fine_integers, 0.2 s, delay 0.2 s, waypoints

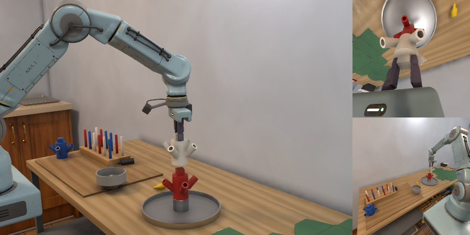R 565 -255 245, 0 -1 -100, 35 94 -1, 23. Base. Camera -105 -1153 521, 58 79 -20, 80 -60 -3
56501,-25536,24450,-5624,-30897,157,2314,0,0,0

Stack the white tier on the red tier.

56495,-25531,23281,-5632,-30897,169,0,0,-61,0
